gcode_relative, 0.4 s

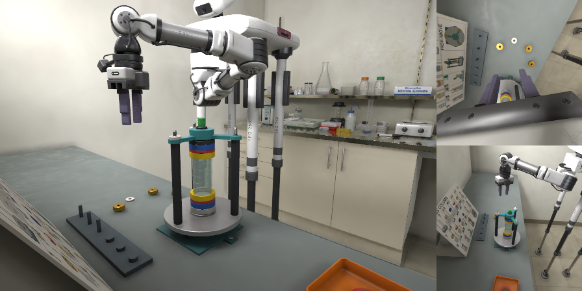R 714 165 237, 1 0 -100, -90 -44 0, 40. Base. Camera 1073 735 302, -76 -62 -20, -63 78 0

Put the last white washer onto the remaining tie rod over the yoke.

G91 G1 X-6.6 Y-37.4 Z-93.0
